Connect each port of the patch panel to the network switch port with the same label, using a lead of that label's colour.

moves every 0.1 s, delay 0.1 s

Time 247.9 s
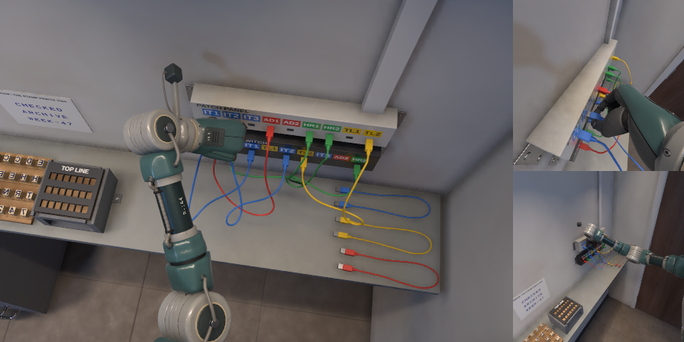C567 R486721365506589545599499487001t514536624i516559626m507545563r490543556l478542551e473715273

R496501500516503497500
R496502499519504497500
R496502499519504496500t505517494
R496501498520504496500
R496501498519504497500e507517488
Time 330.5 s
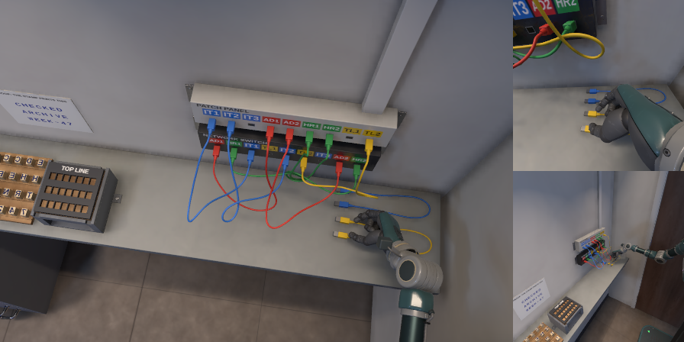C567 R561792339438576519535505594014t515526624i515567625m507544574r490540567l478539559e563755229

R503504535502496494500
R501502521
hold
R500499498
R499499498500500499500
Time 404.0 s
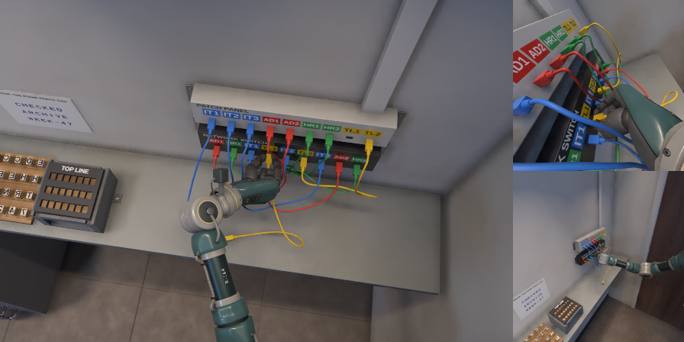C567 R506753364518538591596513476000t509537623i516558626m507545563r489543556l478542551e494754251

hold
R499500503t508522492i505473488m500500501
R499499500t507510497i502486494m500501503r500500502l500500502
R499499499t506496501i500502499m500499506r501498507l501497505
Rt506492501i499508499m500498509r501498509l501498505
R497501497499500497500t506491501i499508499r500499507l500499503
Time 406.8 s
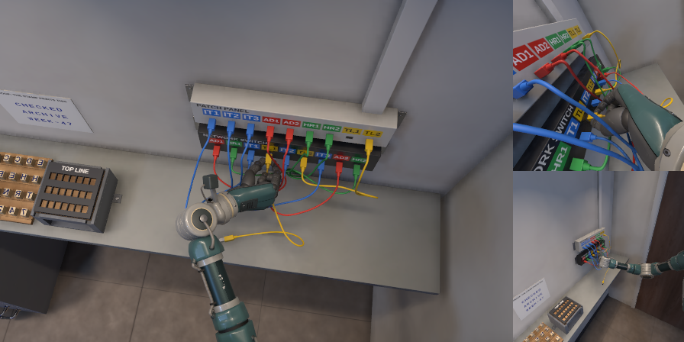C567 R505754361522539590597501476000t515537625i516559626m506544570r490540562l479539555e495756249

R499499504
R500499505m500500497r500501497l500501498
R500500506
R500500508m500500497l500501498
R501500509t505532485m500500497r499501498
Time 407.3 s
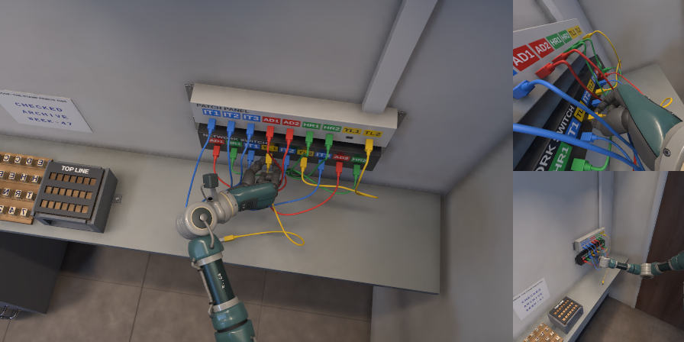C567 R505754362522539589597501475000t514538624i516560626m506544566r490541558l479540552e494755250

R501500510
R501501510
Rm500501499r500501499l500501499
hold
hold
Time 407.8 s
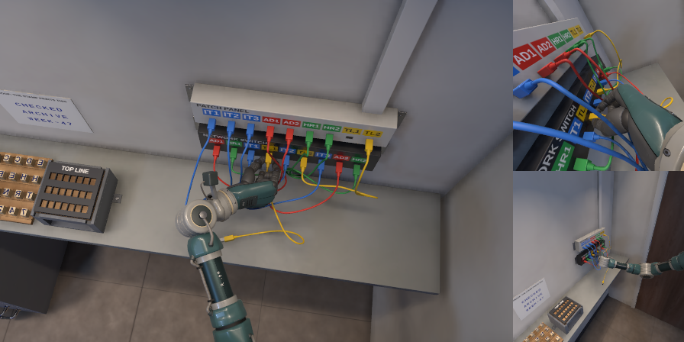C567 R505754363522539589597501475000t513538624i516560626m506545563r490542556l478542551e493754250

R500500503t505528487i505471486m500500501r500501500l500500501
R499499500t504514494i503484493m500499504r500498502
R499499500t502498499i500499498m500498508r500498505l501498505
R499498499t502492500i499504499m500499509r500498509l501498508
R498496493t502491501i499504500r500500508
R496494485t501492501i499503501m500499503r500500506l500499504e508504492
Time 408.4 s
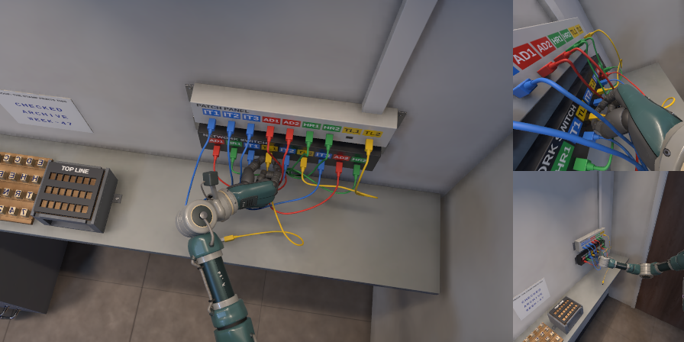C567 R505754363522539590597501476005t515533624i516563625m506543572r490540563l479539557e494755249

R495494474t500497500m500500502r500500504e511508485
R495494465t499500500r500500501e512512479
R494496456t500501500i500499500r500500499e512515473
R492498451t500501500e513515469
R491499449e512514467
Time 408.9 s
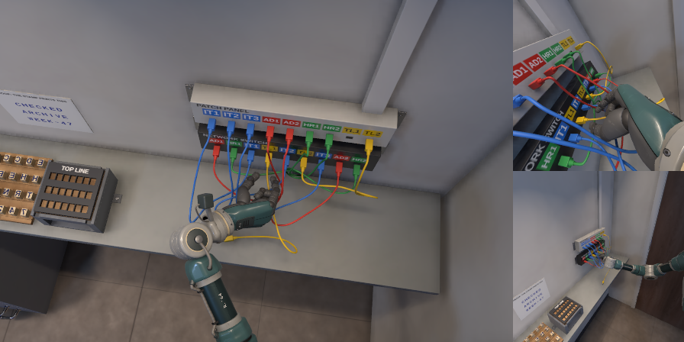C567 R503752345522539590597501476011t515529624i515565626m506543574r490540567l478539560e501762236

R492499449e511512467
R492499449e511511467
R491499449
R491499449e498515462
R492499452e491516461
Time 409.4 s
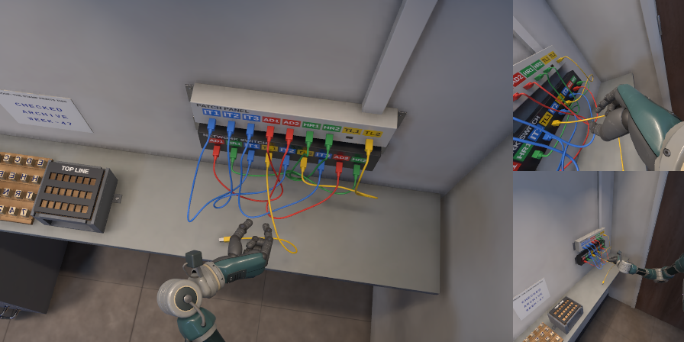C567 R499751318522539590597501476010t515529624i515565626m506544574r490540566l478539560e505769218

R495499469e491511474
R498499489
hold
hold
hold
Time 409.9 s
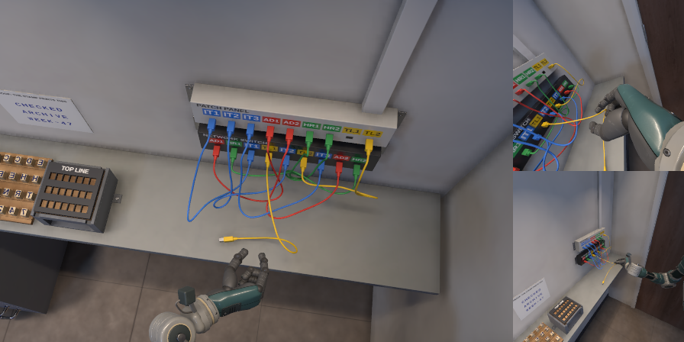C567 R498751308522539590597501476010t515529624i515565626m506544574r490540566l478539560e502772211

hold
R498500498
hold
hold
hold
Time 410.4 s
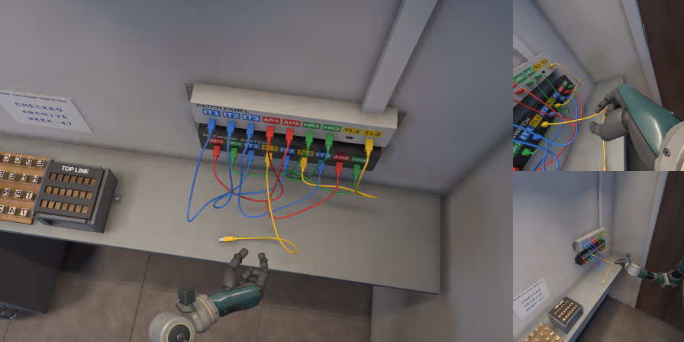C567 R497751308522539590597501476010t515529624i515565626m506544574r490540566l478539560e502772211

B500497500
B500487500
B501475500
B501467500
B501468500
B500478500
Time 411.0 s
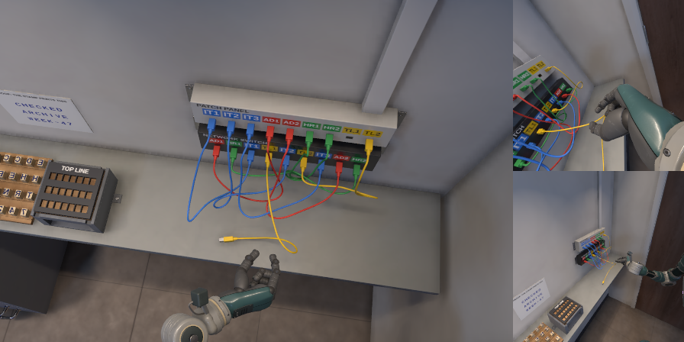C567 R508751307522539590597501476010t515529624i515565626m506544574r490540566l478539560e515772209

hold
hold
hold
hold
hold
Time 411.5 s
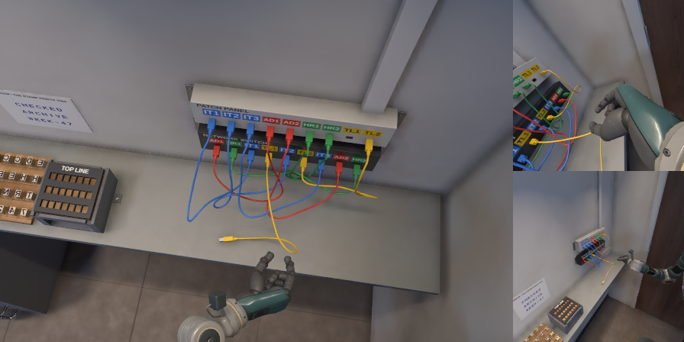C567 R510751306522538590597501476010t515529624i515565626m506544574r490540566l478539560e516772209

hold
hold
hold
R495502502497494497500t500499500i500501500
R492506505494487494500t500497500i500503500
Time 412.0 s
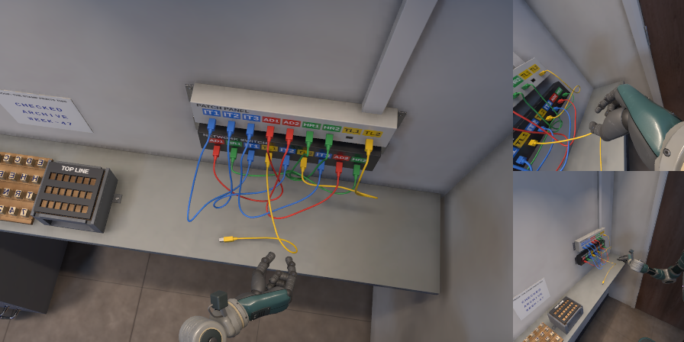C567 R511751306521539590597500477010t515529624i515565626m506544574r490540566l478539560e517771209

R491507506492484493500
R490506506492484493500
R489506506492484493500e522488496
R490507506492484493500
R491506506492484493500
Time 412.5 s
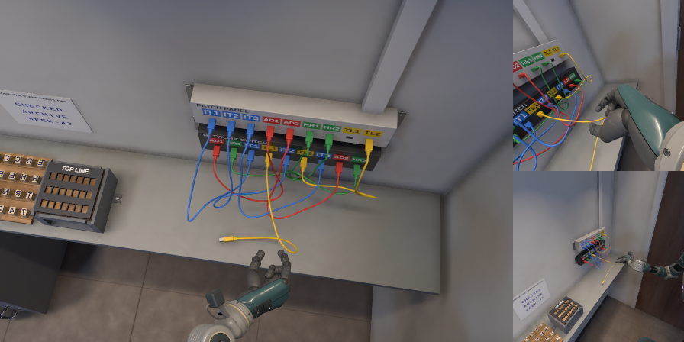C567 R506756310502550586599487506014t515526624i515567626m506544574r490540566l478539560e527766206

R490507506492484493500
R489506507493484493500
R489507507493484493500
R490506507492484493500
R490506507492484493500e519483505
